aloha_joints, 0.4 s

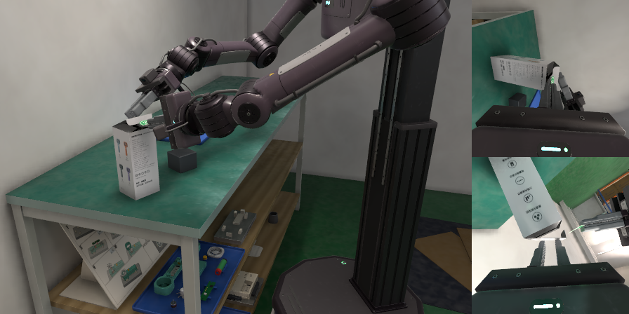R joints 36 12 -43 76 -25 -24 59, 666 88 203, 63 63 -44, -52 77 36, 20. L joints 65 57 -101 84 10 26 -20, 622 162 196, 54 -80 -27, 15 -23 96, 0. Torso joints 819. Base. Camera 635 1063 473, -20 -91 -38, -98 21 0
[1.142, 1.001, -1.763, 1.466, 0.176, 0.453, -0.345, 0.00, 0.626, 0.201, -0.744, 1.331, -0.439, -0.412, 1.027, 0.18, 0.819, 0.000, 0.000, 0.000]

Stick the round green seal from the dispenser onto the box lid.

[1.194, 0.940, -1.818, 1.433, 0.126, 0.404, -0.333, 0.00, 0.613, 0.193, -0.758, 1.306, -0.408, -0.390, 1.004, 0.18, 0.819, 0.000, 0.000, 0.000]
